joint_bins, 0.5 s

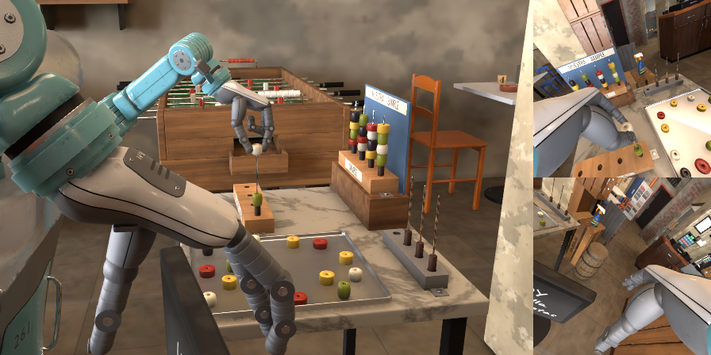R joints 160 79 -87 116 100 -104 39, 431 -369 231, 0 0 -100, 100 0 0, 96, tips 15 -12 123, 21 106 124, 4 106 125. L joints 128 78 -72 114 91 -83 59, 531 334 178, 9 -36 -93, -97 -24 0, 7, tips 16 -31 124, 16 -60 125, 7 -45 63. Torso joints 118. Base. Camera 457 -692 447, 9 95 -31, 100 -9 -1

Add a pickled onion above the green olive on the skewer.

128 128 128 128 128 128 128 255 128 128 128 128 128 128 128 128 128 109 142 121 145 117 151 131 0 128 128 128 128 128 128 128 128 128 128 128 128 128
